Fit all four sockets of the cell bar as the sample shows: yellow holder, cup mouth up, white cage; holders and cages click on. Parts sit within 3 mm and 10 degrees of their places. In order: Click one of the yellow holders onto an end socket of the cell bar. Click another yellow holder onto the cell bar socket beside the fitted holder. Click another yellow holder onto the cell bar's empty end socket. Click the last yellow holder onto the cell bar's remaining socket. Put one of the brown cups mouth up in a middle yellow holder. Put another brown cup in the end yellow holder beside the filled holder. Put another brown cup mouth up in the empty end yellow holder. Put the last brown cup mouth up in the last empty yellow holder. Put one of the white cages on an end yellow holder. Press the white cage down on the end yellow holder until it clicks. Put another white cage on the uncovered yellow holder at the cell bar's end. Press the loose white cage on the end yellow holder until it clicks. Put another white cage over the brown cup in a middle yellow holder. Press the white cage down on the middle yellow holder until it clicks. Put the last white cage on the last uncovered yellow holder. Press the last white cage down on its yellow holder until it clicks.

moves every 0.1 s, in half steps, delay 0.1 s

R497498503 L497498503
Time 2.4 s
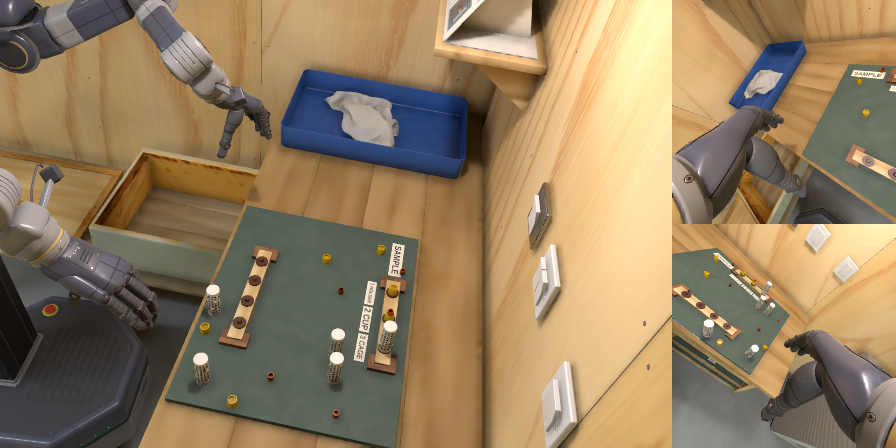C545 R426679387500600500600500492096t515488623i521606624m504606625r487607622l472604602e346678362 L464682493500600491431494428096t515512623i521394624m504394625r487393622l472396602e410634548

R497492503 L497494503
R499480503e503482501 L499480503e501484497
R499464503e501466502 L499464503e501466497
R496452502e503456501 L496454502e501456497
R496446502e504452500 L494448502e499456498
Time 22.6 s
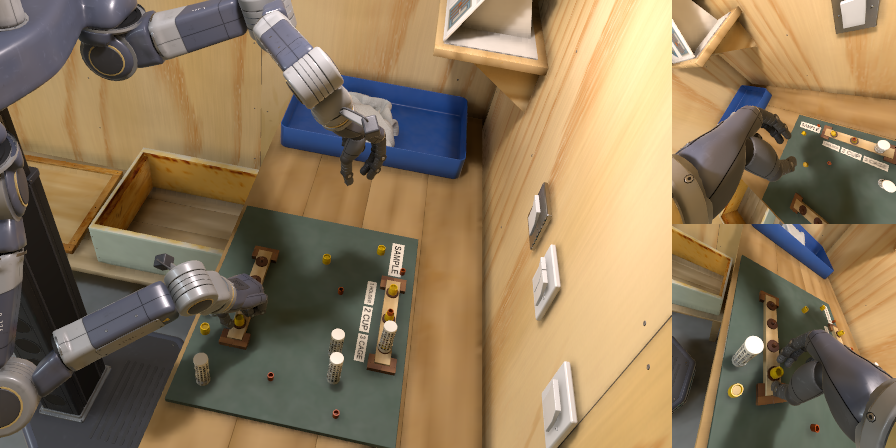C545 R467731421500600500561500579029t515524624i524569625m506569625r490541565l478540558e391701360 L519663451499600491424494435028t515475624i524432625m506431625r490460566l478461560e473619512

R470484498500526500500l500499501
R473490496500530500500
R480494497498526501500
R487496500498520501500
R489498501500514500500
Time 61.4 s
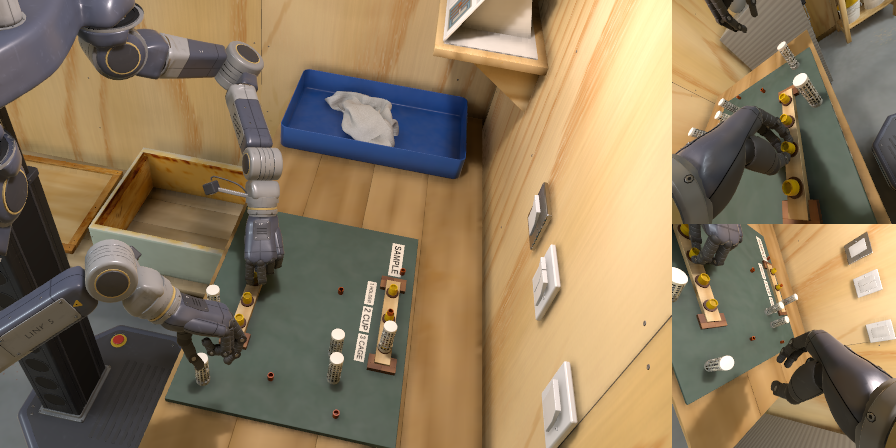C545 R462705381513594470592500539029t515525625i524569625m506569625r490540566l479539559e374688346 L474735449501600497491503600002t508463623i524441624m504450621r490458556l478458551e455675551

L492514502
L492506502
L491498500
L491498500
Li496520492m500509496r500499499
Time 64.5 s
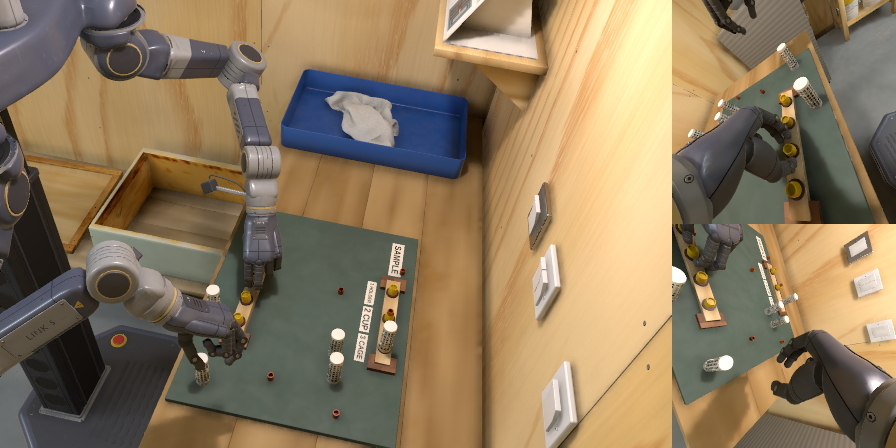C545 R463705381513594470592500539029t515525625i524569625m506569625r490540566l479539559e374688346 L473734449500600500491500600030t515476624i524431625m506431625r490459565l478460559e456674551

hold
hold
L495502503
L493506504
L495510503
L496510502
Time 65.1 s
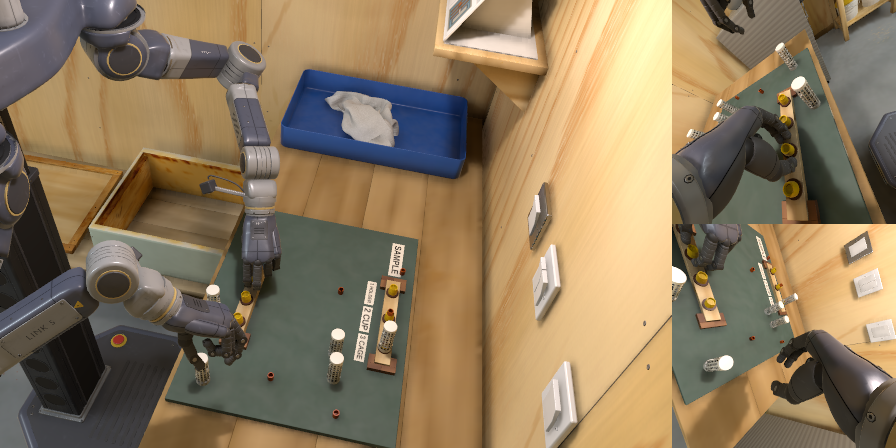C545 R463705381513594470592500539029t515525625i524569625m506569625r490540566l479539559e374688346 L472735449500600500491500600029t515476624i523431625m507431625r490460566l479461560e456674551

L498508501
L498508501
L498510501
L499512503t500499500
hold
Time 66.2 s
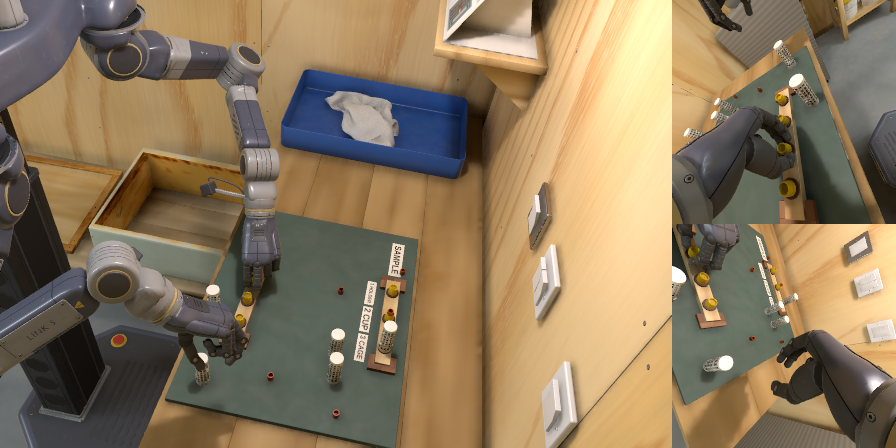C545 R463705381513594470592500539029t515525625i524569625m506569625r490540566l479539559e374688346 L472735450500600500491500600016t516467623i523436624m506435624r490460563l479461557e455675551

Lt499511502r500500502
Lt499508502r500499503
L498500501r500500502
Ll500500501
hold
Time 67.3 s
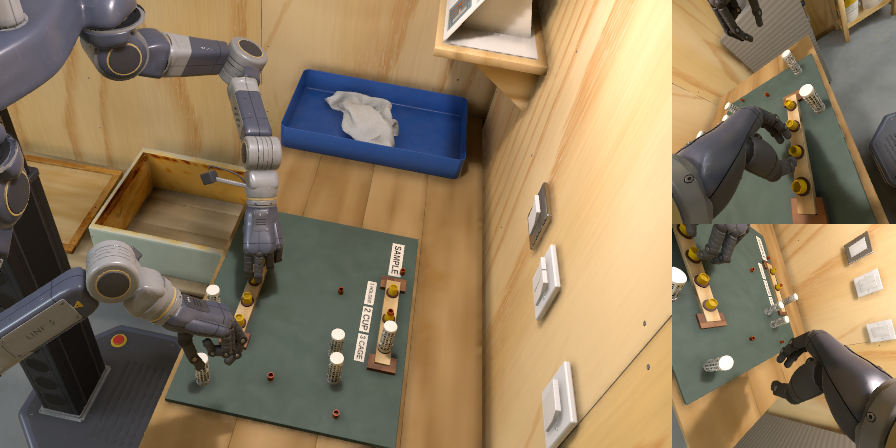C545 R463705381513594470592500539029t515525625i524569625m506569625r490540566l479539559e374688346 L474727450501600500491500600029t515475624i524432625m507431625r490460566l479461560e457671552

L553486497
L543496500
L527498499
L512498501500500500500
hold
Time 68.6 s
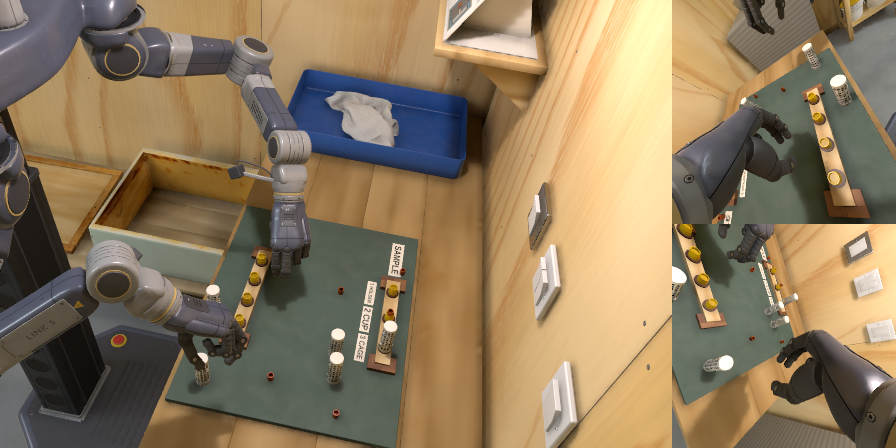C545 R463705381513594470592500539029t515525625i524569625m506569625r490540566l479539559e374688346 L486723449500600500491500600029t515476624i524430625m507432625r490460566l479461560e461668548

Lt500529499i495470498m500521460
Lt500524497i494480496m501507468
Li495491497m501501480
Li497497499m501500491
Lm500501495
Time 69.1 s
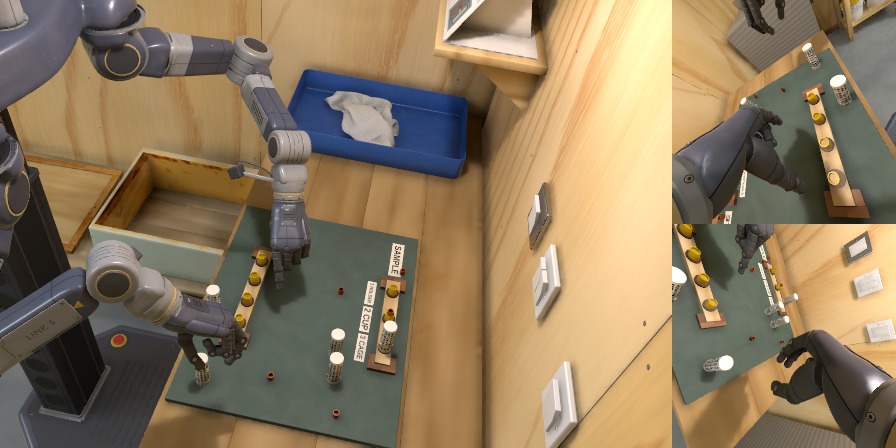C545 R463705381513594470592500539029t515525625i524569625m506569625r490540566l479539559e374688346 L486723449500600500491500600070t515510624i516395624m506456579r490460566l479461560e461668548

hold
Rt500499500i500502501m500499499
Rt500491501i499511502m499491494
Rt500478502i496524502m499478478
Rt500469499i493531498m500477462
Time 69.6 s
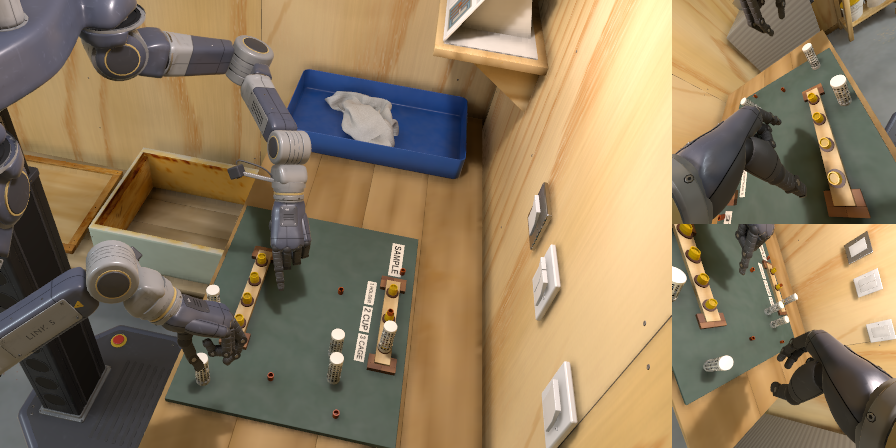C545 R463705381513594470592500539034t515521625i523576627m506564622r490540566l479539559e374688346 L486723449500600500491500600071t515512623i515394624m506457574r490460566l479461560e461668548

Rt500471497i493525496m501486461
Rm501497474
Rm501499489
Rm500499494
Ri499500500
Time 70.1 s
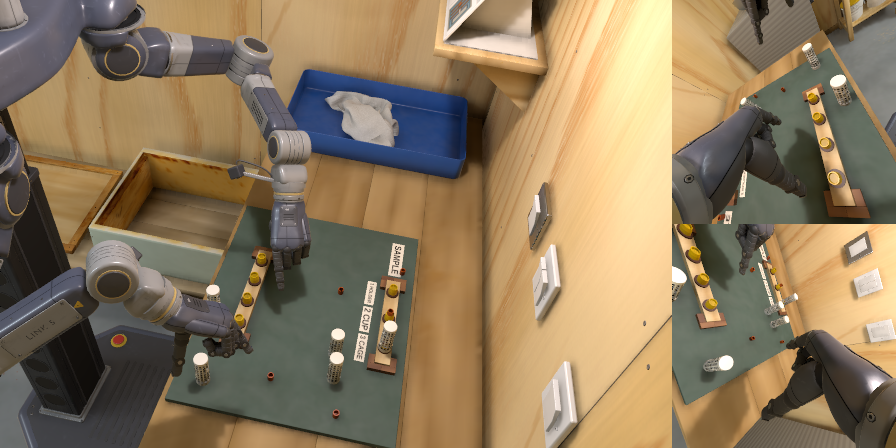C545 R463705381513594470592500539072t515488623i516605624m506544578r490540566l479539559e374688346 L486723449500600500491500600071t515512623i515394624m506457574r490460566l479461560e461668548

Rt500513501i499492501 L501492502t500492502i499508502
Rt500517502i499489502 L507478501t500489502i499511502
Rt500515501i500488501 L527474499500498496500t500487501i500512501e513480491
Rt500512500i500488500 L554484498503496489500t500489500i500512500e517482484
Rt500511500i500489500 L564496497503494485500t500491499i500510499e516488483
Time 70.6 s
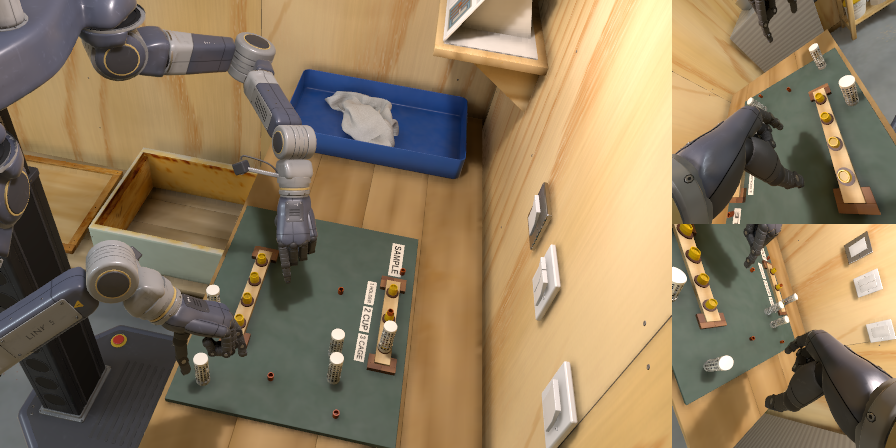C545 R463705381513594470592500539049t515504625i515593626m506544575r490540566l479539559e374688346 L491719449503600500490500599053t515500625i515407626m506457574r490460566l479461560e462666548

Rt500513500i500489500 L554502496502492483500t500490500i500511500e512492484
Rt500512500i500488500 L540504499502494483500t500488500i500512500e508494489
Rt500510500i500489500 L527504499501496486500t500488500i500513500
Rt500508500i500489500 L530508500503494485500t500490500i500512500
Rt501504499i501493499m500500499 L545514499503490480500t500491500i500511500
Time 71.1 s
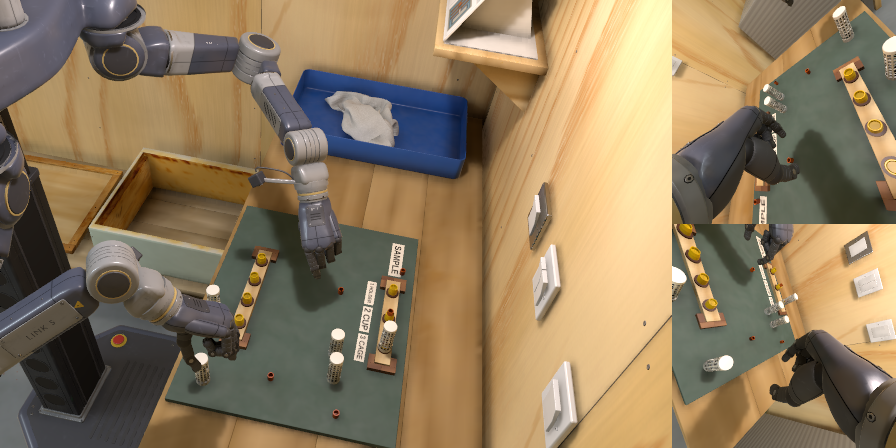C545 R463705381513594470592500539024t515521625i515575626m506543574r490540566l479539559e374688346 L504720448517598503484499599028t515484625i515425625m506457574r490460566l479461560e465664544

Rt500500499i500497500m500501500 L553526497504490478500t500491500i500505500
Rt500504499i500494499m500500499 L554542496505490475500t500495500i500503500
Rt501514497i501485497m500500498r500501498l500500498 L542548498503492480500t501492498i501511498m500499499r500500499l500500499e503520480
Rt500501500i500497499m500500501r500500501l500499500 L516542500501496490500t500498500i500503500m500499501r499500500l501500500
Rt501510498i501490498m500500499r500500499l500500499 L504524503t501491498i501508498m500499500r500500499l500500499
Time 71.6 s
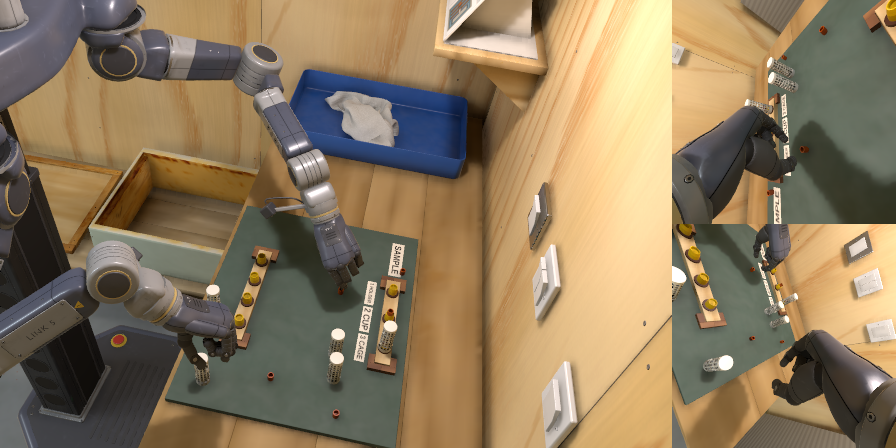C545 R463705381513594470592500539007t516531623i516561624m506543573r490540565l478539558e374688346 L518730447534594509476500597011t515472624i515437625m506457573r490460566l479461559e466667539

Rt499493502i499508502m500500502r500500502l501500501 L496510502t502481494i503516494m500500498r500500497l500500498
Rr500500501 Lt500500501i500497501m500500501r500500501l500500501
Rm500500501 Lm500500501r500500501l500500501
Li498488503
Lt499505501
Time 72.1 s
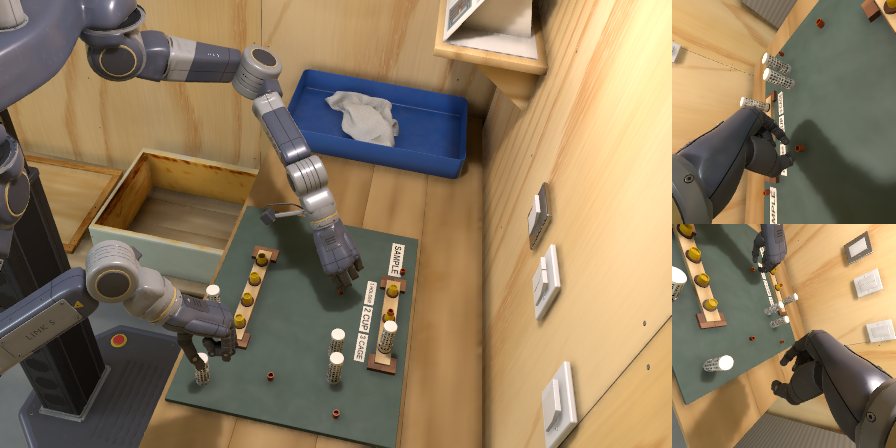C545 R463705381513594470592500539015t515525624i515568625m506544574r490540566l479539559e374688346 L518732447535593509476500597007t516469624i516437625m506456574r490460566l479461560e466669538

hold
L498498501
hold
L498506501
L500522500
L500530500
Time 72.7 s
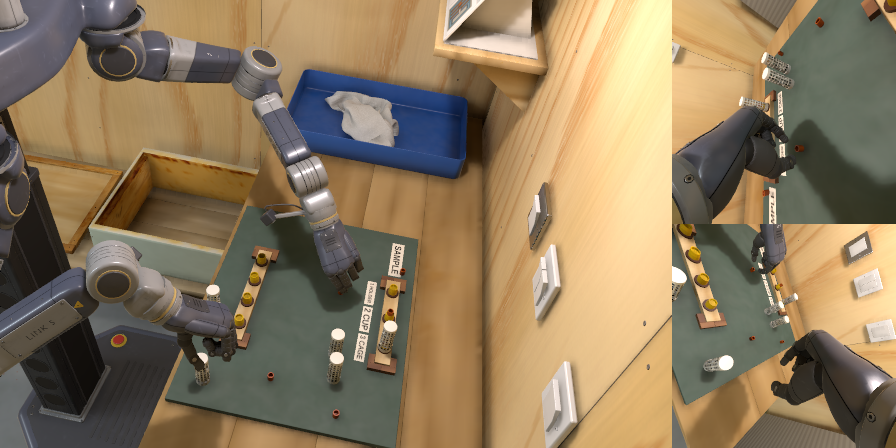C545 R463705381513594470592500539016t515525624i515568625m506544574r490540566l479539559e374688346 L518734447535593509476500597011t515472625i516435625m506456574r490460566l478461560e466669538

L498524501
L496514502
L496506502
hold
hold
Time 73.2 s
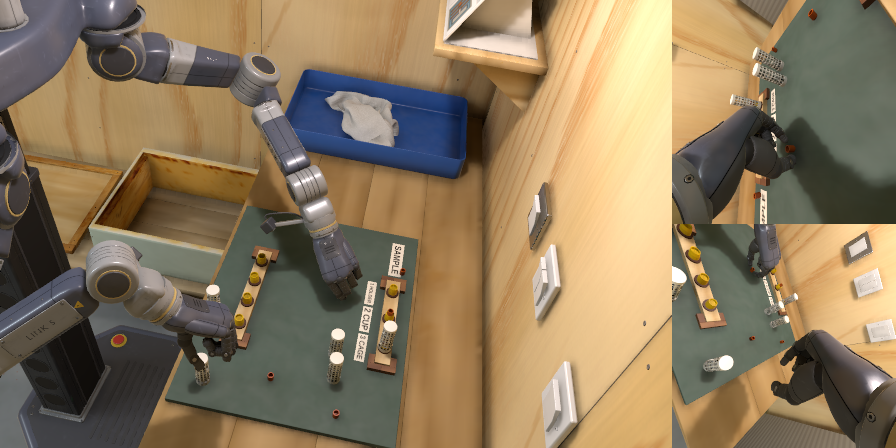C545 R463705381513594470592500539016t515525624i515568625m506544574r490540566l479539559e374688346 L518738447535593509476500597011t515472625i516435625m506456574r490460566l478461560e465673537

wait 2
Lt500494500i500503501
hold
Lt500494500i500504500
Lt500498499i500503499
Lt500495498i500506498m500500498r500499498l501500499
Lt500498500i500504500m500501500r500499500l501500500
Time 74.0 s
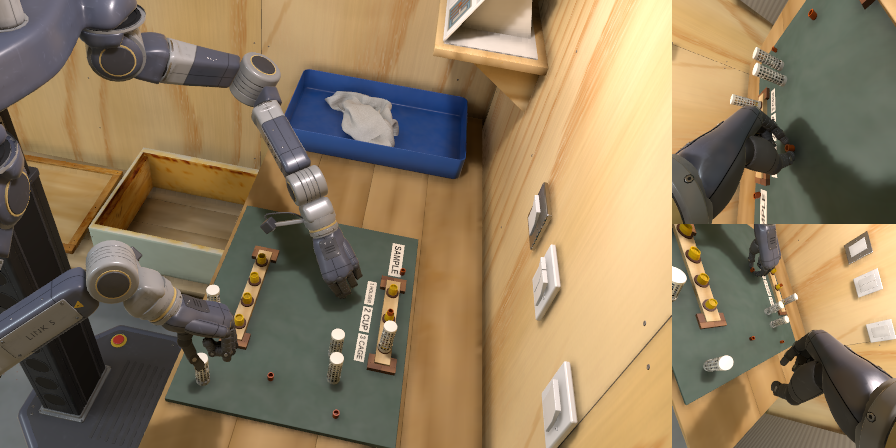C545 R463705381513594470592500539016t515525624i515568625m506544574r490540566l479539559e374688346 L518738447535593509476500597003t515465625i516439625m506456574r490460566l478461560e465673537

Lt500497499i500503499
Lt500497499m500500498r500500498l500500498
L498488501t501495499i501504499m500500497
L498470501r500500497
L492448502m500500497r500500497l500499498e507472510
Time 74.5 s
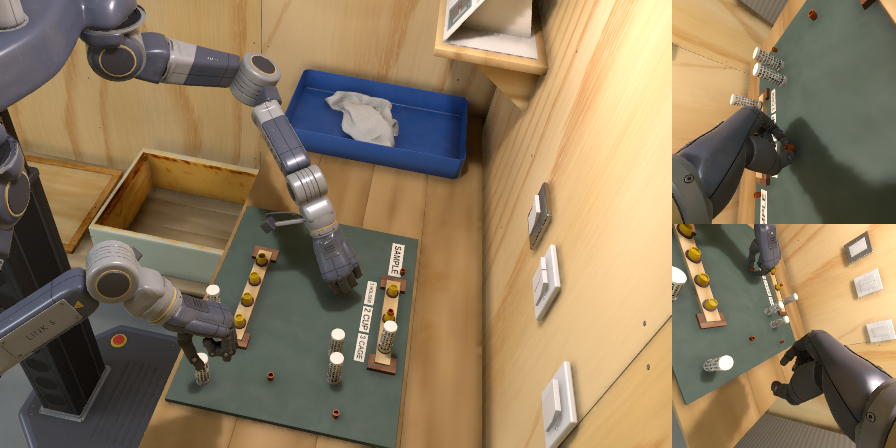C545 R463705381513594470592500539016t515525624i515568625m506544574r490540566l479539559e374688346 L518738447535593509476500597001t515464624i516441625m506456572r490459564l479461558e465672537

L479432502500502500500t500496499m500500497e507462517
L454436502500506500500e499472523
L426456506500508500500e489486531
L408478507500510500500e483500532
L399496507500512500500e478512530
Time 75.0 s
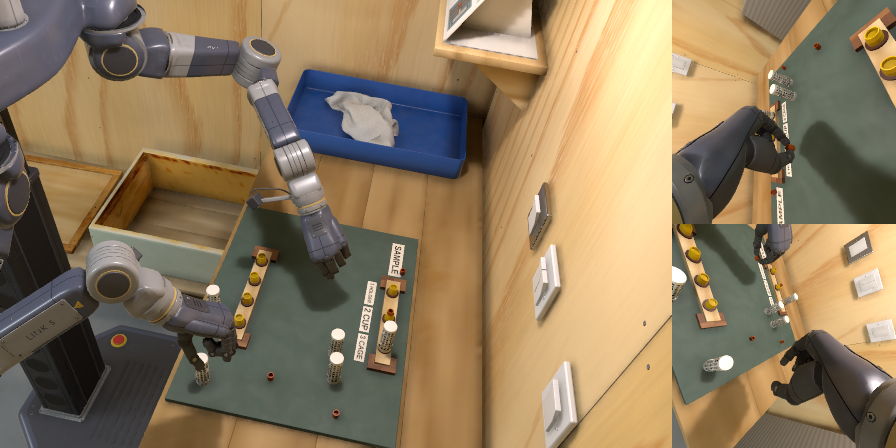C545 R463705381513594470592500539016t515525624i515568625m506544574r490540566l479539559e373688346 L509723447536593508479500598000t515464624i516441626m506456569r490459561l479460556e464665543

L398508505500512500500e476522527
L399514507500510500500e475526520
L405514506501508502500
L420514504501506502500
L441514505500504500500
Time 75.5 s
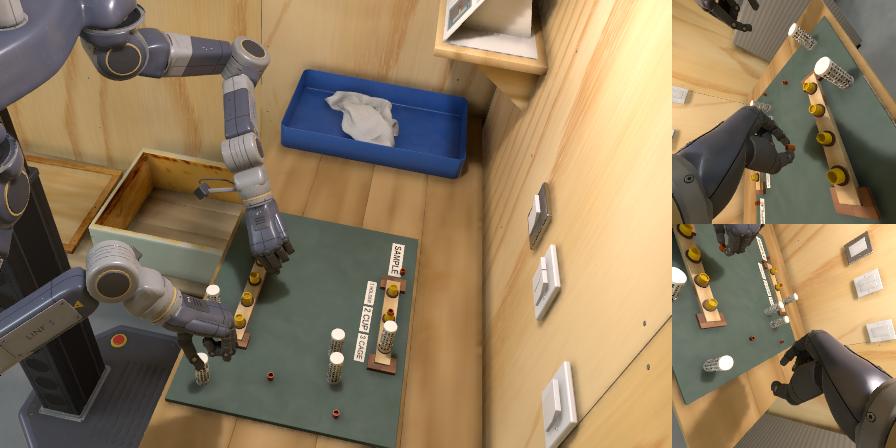C545 R463705381513594470592500539016t515525624i515568625m506544574r490540566l479539559e374688346 L481724449536593504489500599000t515464624i516441626m506456569r490459561l479460556e457672550

L465512503
L482510501
hold
hold
hold
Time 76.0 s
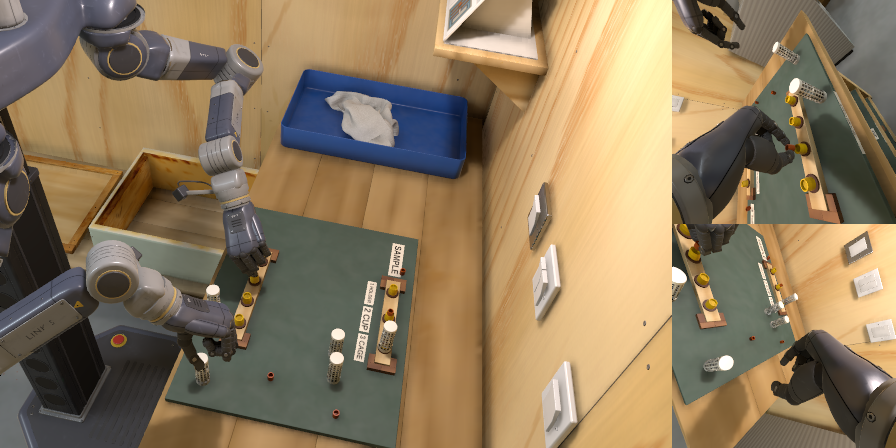C545 R463705381513594470592500539016t515525624i515568625m506544574r490540566l479539559e374688346 L472728449536593503491500600000t515464624i516441626m506456569r490459561l479460556e454677551

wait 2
L499502503
L500508504
L499510503
L498508501
L498508501
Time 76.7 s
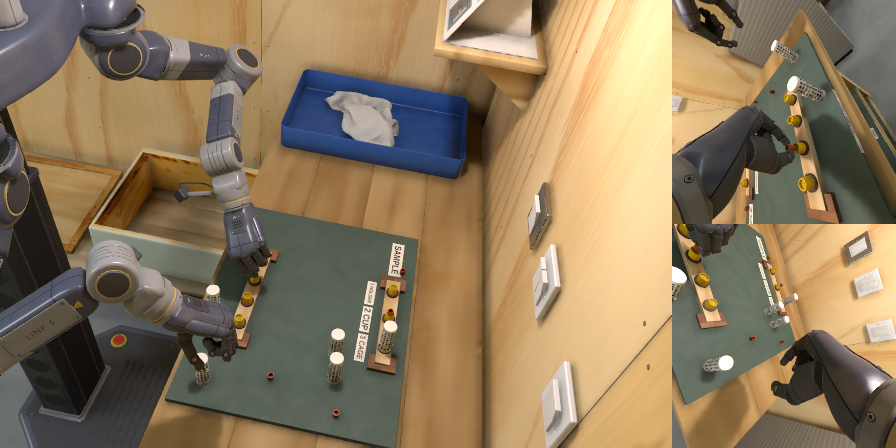C545 R463705381513594470592500539016t515525624i515568625m506544574r490540566l479539559e374688346 L473729449536593503491500600000t515464624i516441626m506456569r490459561l479460556e453677551

L498508501
hold
hold
hold
hold
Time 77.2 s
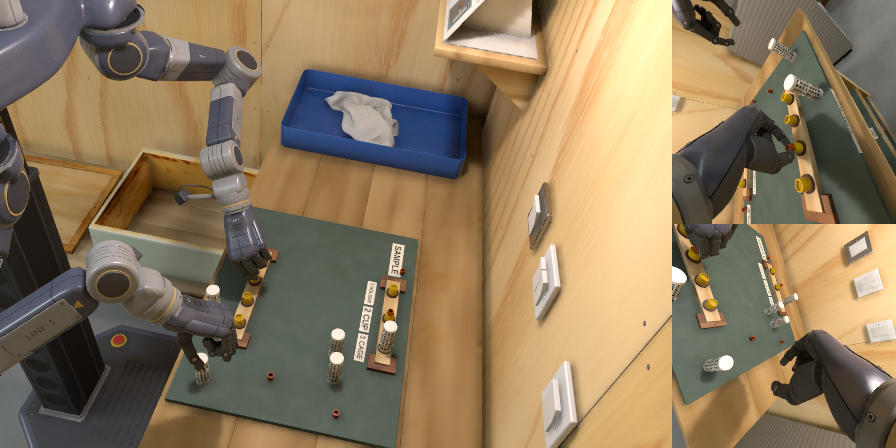C545 R463705381513594470592500539016t515525624i515568625m506544574r490540566l479539559e374688346 L473731449536593503491500600000t515464624i516441626m506456569r490459561l479460556e453678551

hold
L498500501t500498499i500502499
L498502501t500499500i500501500
Lt500502500i500498500
L499496503t500503500i500497500
L499480503t500504500i500496500
L503460501t500506500i499495500m500500501r500500501l500500501
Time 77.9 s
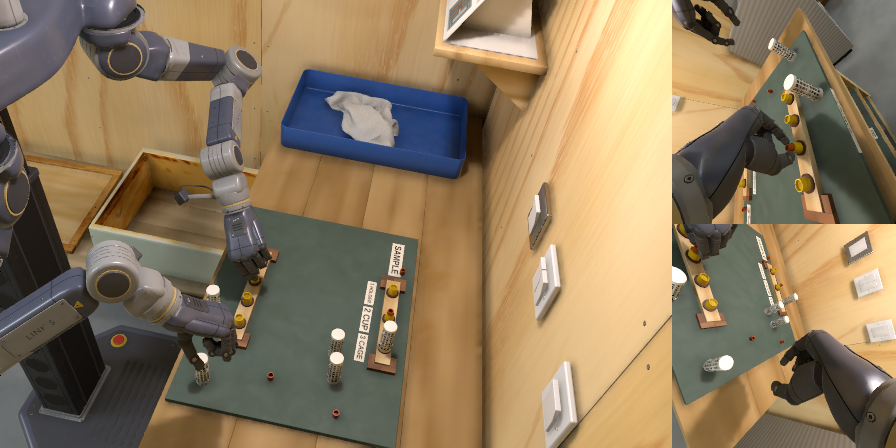C545 R463705381513594470592500539016t515525624i515568625m506544574r490540566l479539559e374688346 L473730449536593503491500600003t515466624i516439625m506456569r490459561l479460556e453678551

L521450505500496500500m500500502r500500502l500500502
L546448509500490500500i499498500r500500504l500501503
L573464513500484500500m500500502r500500502e521462498
L592482514500480500500m500500502r500500502
L599494515500476500500m500500502r500500502l500500501
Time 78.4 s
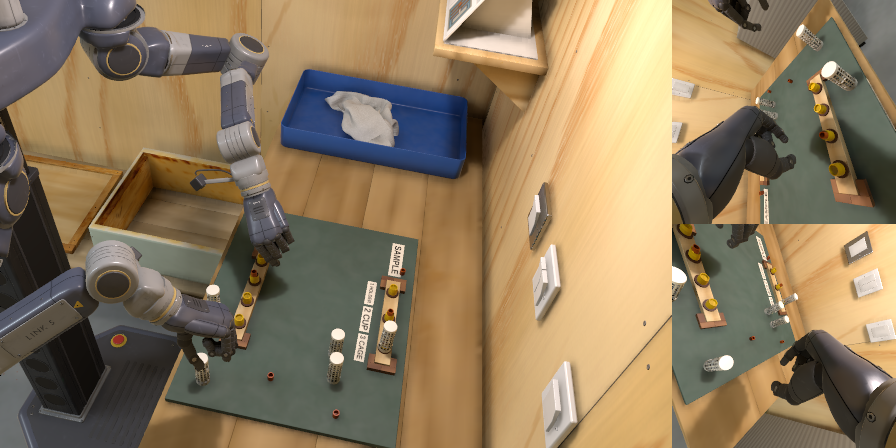C545 R463705381513594470592500539016t515525624i515568625m506544574r490540566l479539559e374688346 L486719452536593507482500598011t515471624i515435626m506457571r490460564l478461559e457670552

L600502517501474497500m500500502
L598506517501472497500m500500502
L597506516501470497500m500500502e518498474
L598506517501470497500e521494468
L600506517501472497500e520496466
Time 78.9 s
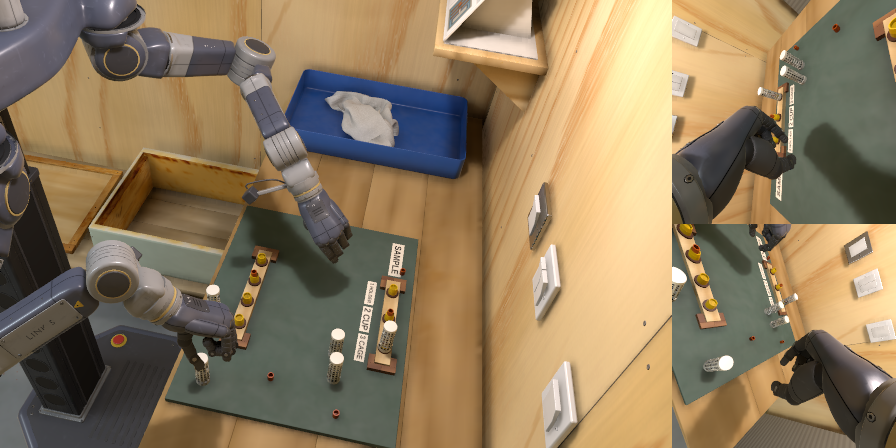C545 R463705381513594470592500539016t515525624i515568625m506544574r490540566l479539559e374688346 L514720456533593517456499590011t515471624i515434626m506457574r490460566l478461559e462668546

L600506517499472498500e522496461
L600506517499472498500e524494455
L597510516501474497500
L594516515501476497500
L580528514501482497500
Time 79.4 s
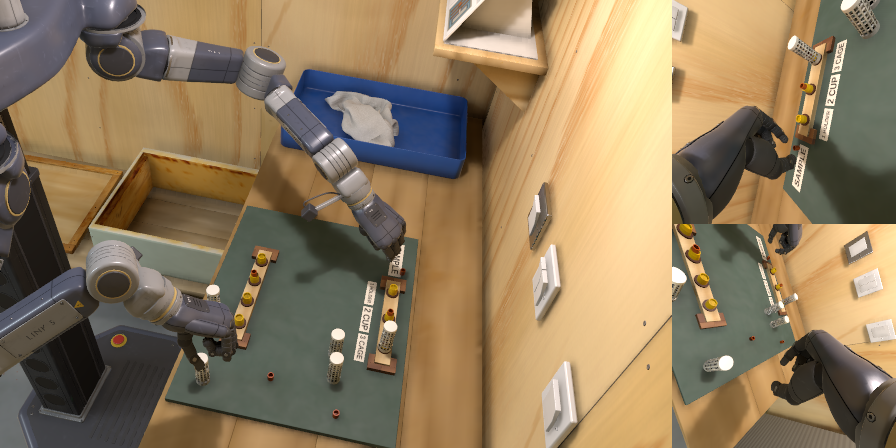C545 R463705381513594470592500539016t515525624i515568625m506544574r490540566l479539559e374688346 L542723461528593525434499575011t515472624i515434626m506457574r490460566l478461559e468667535

L559540512501488497500
L531540506501492497500
L508530502
L496516502
L496504502
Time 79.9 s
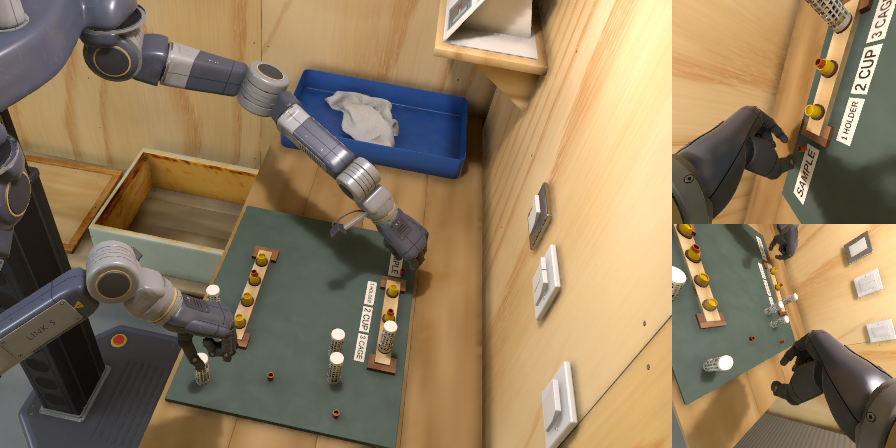C545 R463705381513594470592500539016t515525624i515568625m506544574r490540566l479539559e374688346 L553732463526592529428499569011t515472624i515434626m506457574r490460566l478461559e470670524

hold
hold
hold
L498516501
L498530501497500499500e500506491
L498530501e498508492
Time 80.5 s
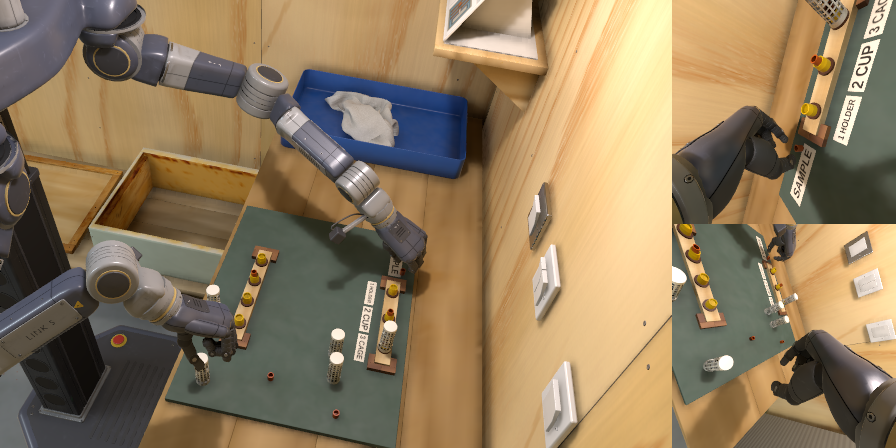C545 R463705381513594470592500539016t515525624i515568625m506544574r490540566l479539559e374688346 L553735463527592528428500569011t515472624i515434626m506457574r490460566l478461559e470671524

L498520501
L496510500
hold
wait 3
Lt500495500i501506500
hold
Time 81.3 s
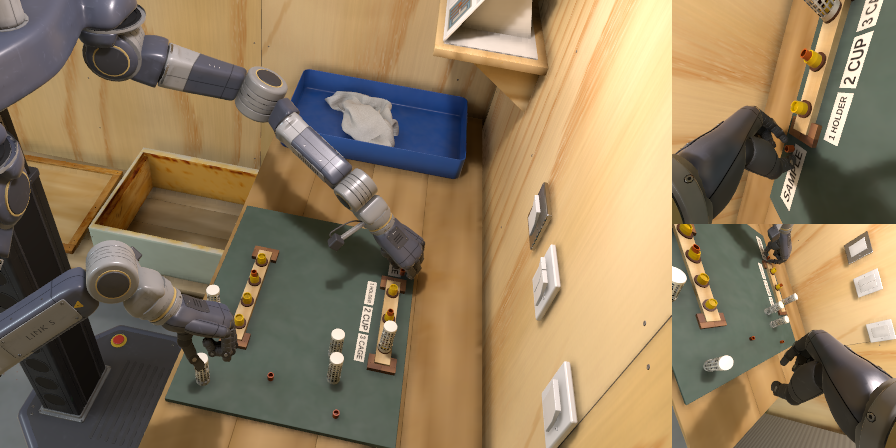C545 R463705381513594470592500539016t515525624i515568625m506544574r490540566l479539559e374688346 L553739462527592527428501569011t515472624i515434626m506457574r490460566l478461559e469672523

Li501506500
Lt500496500i500504500
Lt500497499i500504499m500500499r500500499l501500500
Lt500496499i500505498m500500497r500500497l501500498
L498488501t500496499i501506498
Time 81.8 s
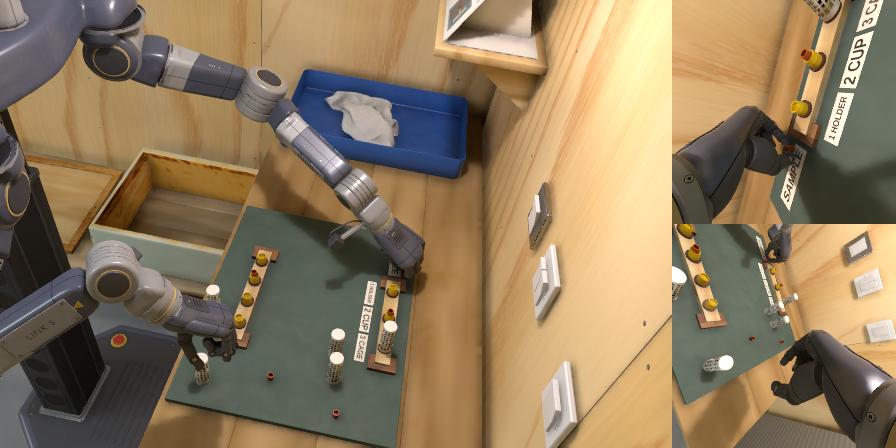C545 R463705381513594470592500539016t515525624i515568625m506544574r490540566l479539559e374688346 L553739462527592527428501569002t515466624i516441626m506457574r490460566l478461559e469672523

L498470501m500500497r500500497l500500497
L485452501500502500500t501495499i501503500m500500497r499500497
L462442502500506500500l500499498
L440444503500510500500i500503499m500500498r500499498e492484552
L418458504500514500500e484490559
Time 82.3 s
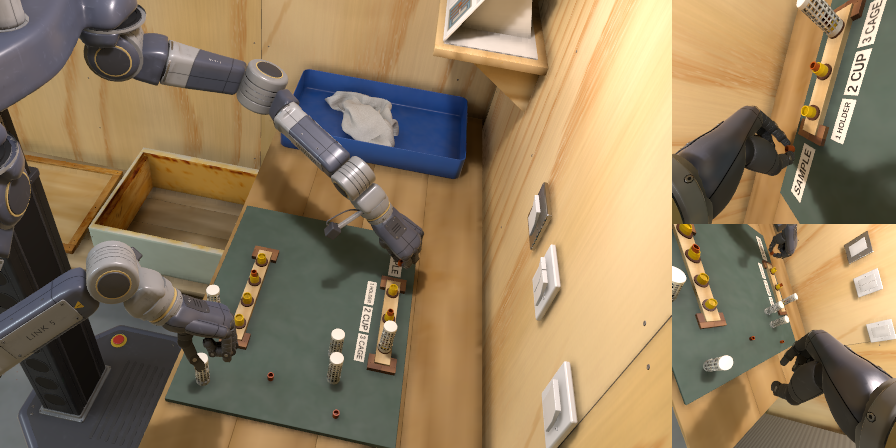C545 R463705381513594470592500539016t515525624i515568625m506544574r490540566l479539559e373688346 L550730462528592527430501571001t515465624i516442626m507456569r490460561l479461556e469670528

L404474504500516500500e476500561
L399486502500518500500e473504555
L396492502501520502500
L396492502501522502500
L396492502501524502500
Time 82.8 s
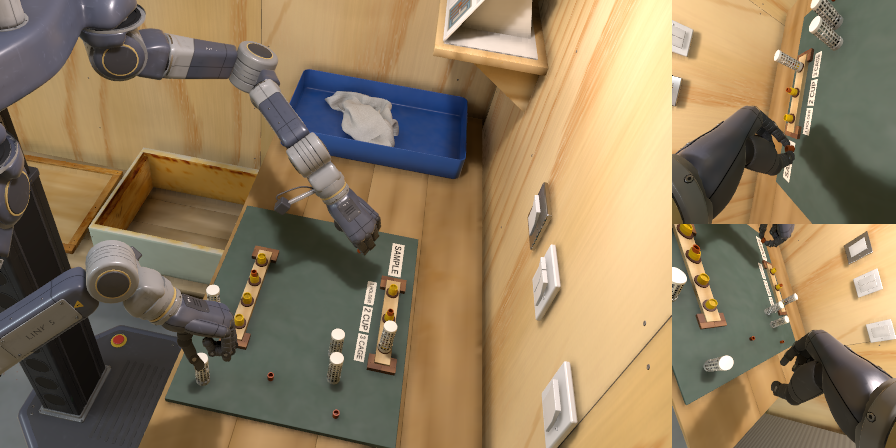C545 R463705381513594470592500539016t515525624i515568625m506544574r490540566l479539559e374688346 L525722463533592522442501581001t515465624i516443625m507456569r490459561l479460555e462669545

L396494502501522502500e470502541
L396494502501522502500e473498538
L396492502501522502500e472500533
L398496501500520500500e472504529
L399500502498518501500
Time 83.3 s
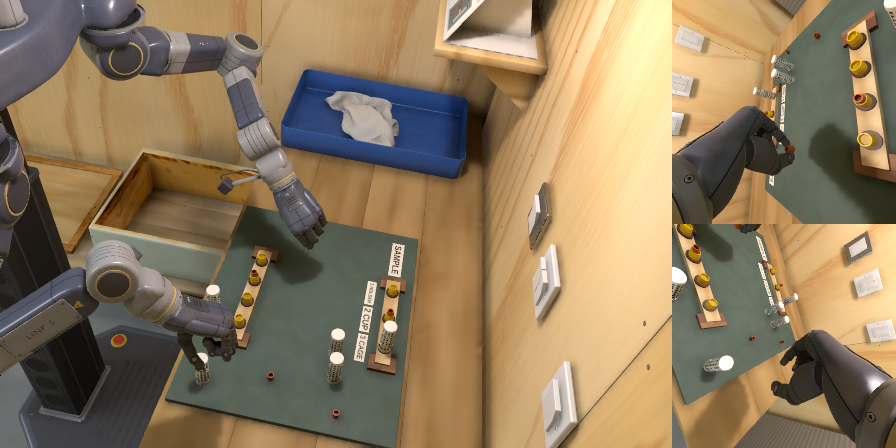C545 R463705381513594470592500539016t515525624i515568625m506544574r490540566l479539559e374688346 L496720463536592515461500592001t515465624i516443625m507456569r490459561l479460555e453671556

L411512503499514503500
L430526501501512502500
L454534500
L479532500
L496522500
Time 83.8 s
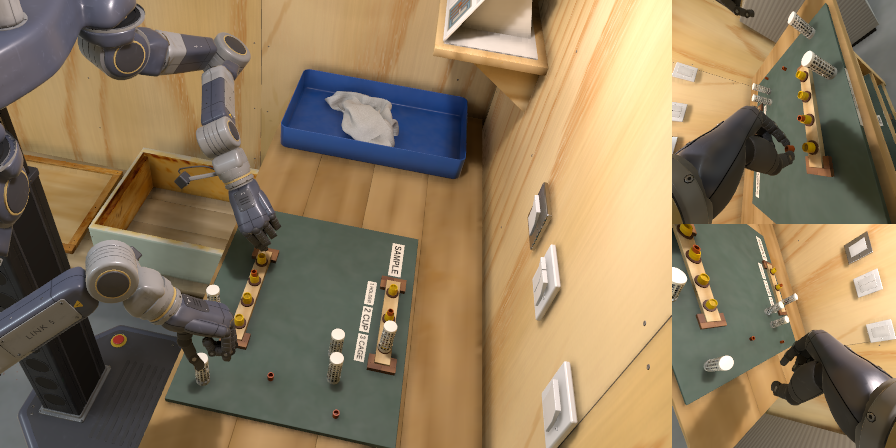C545 R463705381513594470592500539016t515525624i515568625m506544574r490540566l479539559e374688346 L475725463538592510472501596001t515465624i516443625m507456569r490459561l479460555e445676561

L500510500
L498502501500502500500
hold
hold
hold
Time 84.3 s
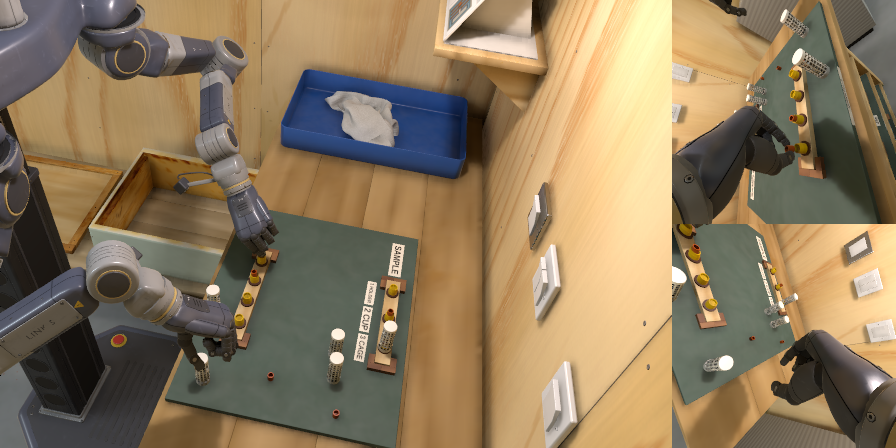C545 R463705381513594470592500539016t515525624i515568625m506544574r490540566l479539559e374688346 L475728463537592510473500596001t515465624i516443625m507456569r490459561l479460555e444677561

L498502501
L497508499
L497510499
L498508501
L499506503
L498506501
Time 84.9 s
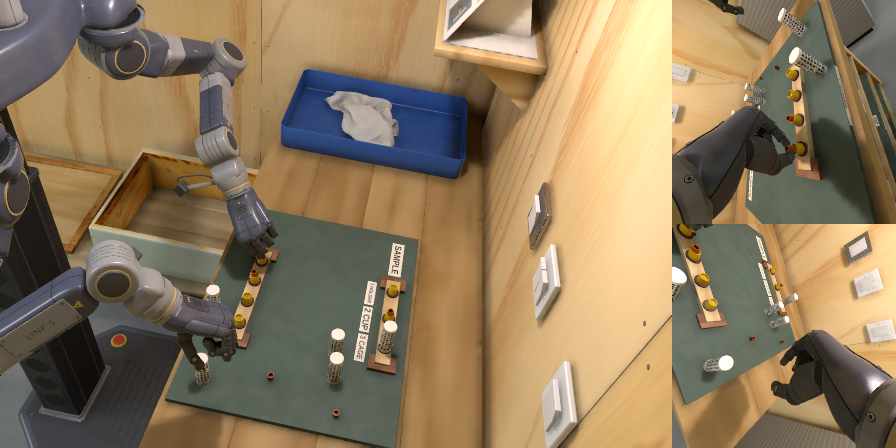C545 R463705381513594470592500539016t515525624i515568625m506544574r490540566l479539559e374688346 L475730462537592510473500596001t515465624i516443625m507456569r490459561l479460555e444678560

L498504501
hold
L498500501
hold
hold
